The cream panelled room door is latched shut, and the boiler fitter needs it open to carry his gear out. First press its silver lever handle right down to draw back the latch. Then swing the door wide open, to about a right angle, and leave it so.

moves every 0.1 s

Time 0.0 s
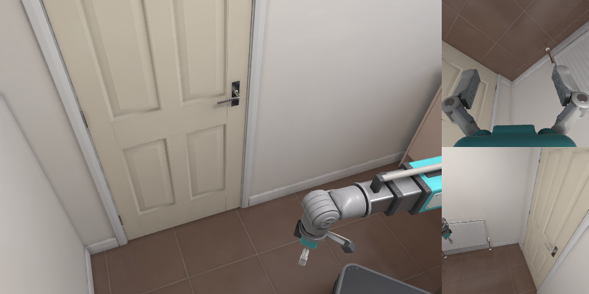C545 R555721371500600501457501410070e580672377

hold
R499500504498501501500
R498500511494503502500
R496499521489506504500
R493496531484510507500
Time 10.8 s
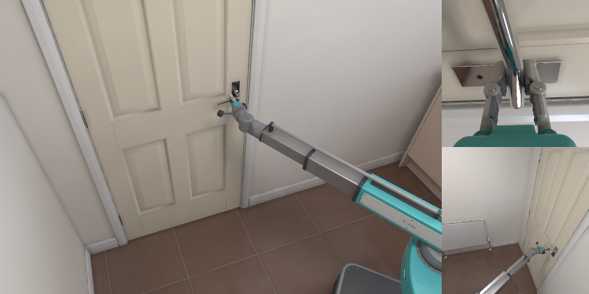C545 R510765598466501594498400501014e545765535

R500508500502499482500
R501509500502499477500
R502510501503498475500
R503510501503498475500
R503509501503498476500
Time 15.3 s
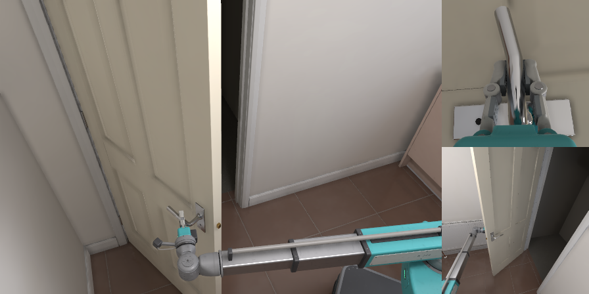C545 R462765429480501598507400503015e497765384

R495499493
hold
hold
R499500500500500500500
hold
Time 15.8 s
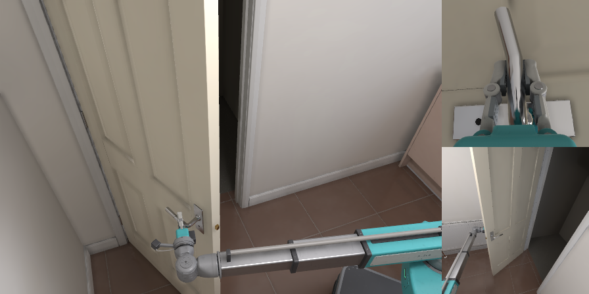C545 R461765428480502598506400503014e496765382

hold
hold
R499500500501500501521
hold
R499499500501500502500
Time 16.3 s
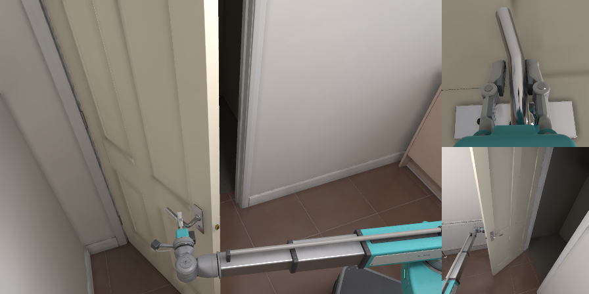C545 R461766428480502598505400504019e496765382

hold
R500498499
hold
R500499499500500501535
R505498494501497501500
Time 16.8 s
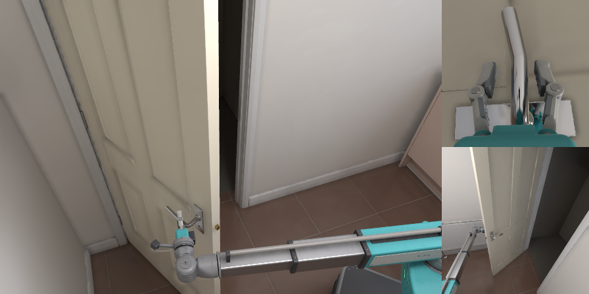C545 R461765427479501598507400503041e496765382

R511498487501494501500
R520498478501490498500
R527499472502486495500
R534499471502481495500
R538500474502478496500
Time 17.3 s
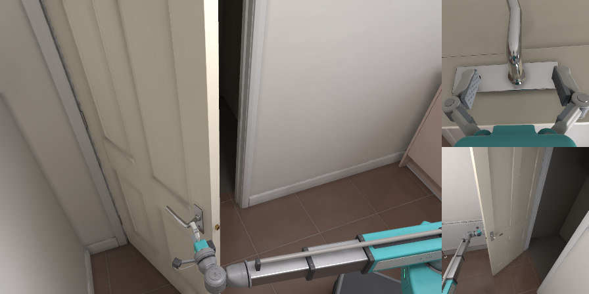C545 R475765414454500589501400501070e518765375

R540500483501476498500
R539500492500475500500
R537500503500475500500
R535500512500476500500
R531499521500477500500
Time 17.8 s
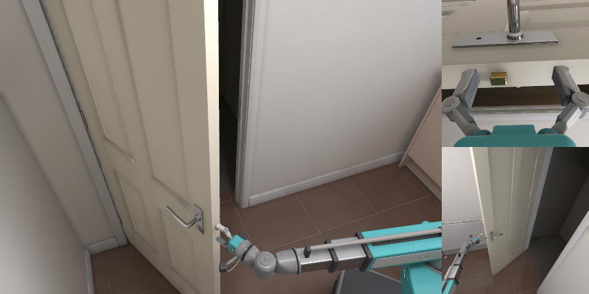C545 R496765414419500559500400500070e557765386

R526499528500478500500
R516500534500480500500
R505500537500483500500
R491500533500489500500
R480500525500494500500
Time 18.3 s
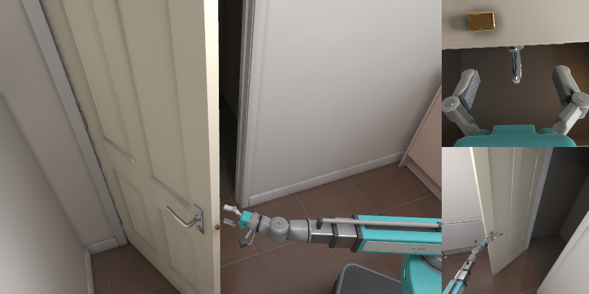C545 R500765431406500533500400500070e571765413

R476500509500497500500
R480499495
R483499486500499500500
R484500482500498500500
R479500476499496500500
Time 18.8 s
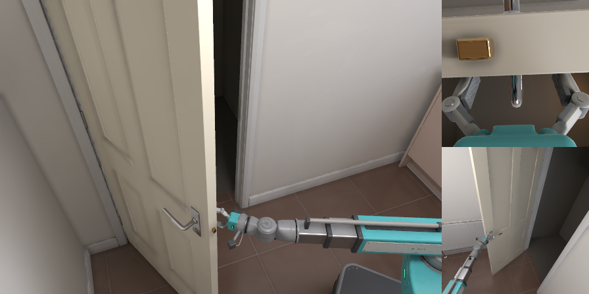C545 R488765428404500529500400500070e561765413

R475500473499496500500
R472499471500496500500
R470499469500496500500
R469500469500496500500
R469500470500496500500
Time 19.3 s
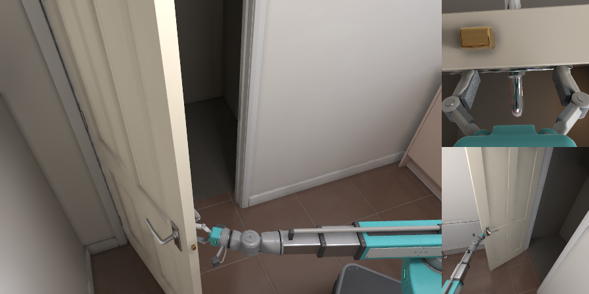C545 R472765411402500521500400500070e547765402

R468499472500496500500
R467499472500496500500
R466500473500497500500
R466500473500497500500
R466500476
